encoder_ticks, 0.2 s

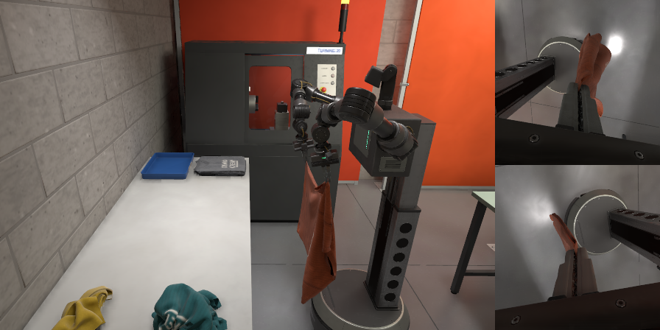R joints 109 37 -117 134 -68 15 94, 345 -245 225, -24 0 -97, -97 0 24, 2. L joints 130 34 -118 136 -66 34 87, 344 245 335, -23 6 -97, 96 -17 -24, 2. Torso joints 811. Base. Camera 702 1522 934, -1 -92 -39, -100 1 1
3291,2469,721,3578,1277,2215,3119,2,3522,2435,707,3591,1294,2430,3039,2,811,0,0,2048

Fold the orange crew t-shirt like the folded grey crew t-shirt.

3302,2472,727,3582,1274,2227,3122,4,3536,2435,708,3588,1293,2445,3037,0,794,0,0,2048
